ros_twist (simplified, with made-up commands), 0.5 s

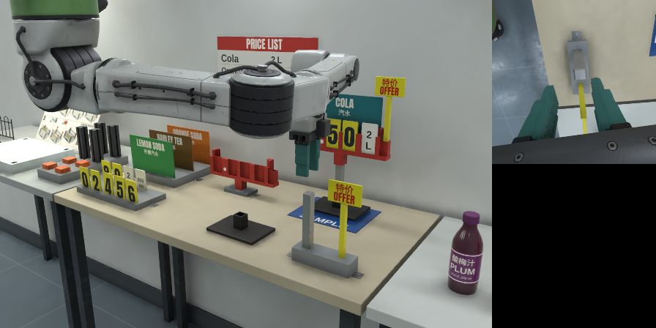R 769 -221 1057, 0 0 -100, 98 18 0, 43. Base. Camera -83 -821 1389, 70 65 -30, 68 -74 -2

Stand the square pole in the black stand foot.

twist: {linear: {x: 0.019, y: 0.002, z: -0.132}, angular: {x: 0.00, y: 0.01, z: -0.12}}
gripper: {position: 0.043}
cmd_vel: {linear: {x: 0.000, y: 0.000}, angular: {z: 0.000}}
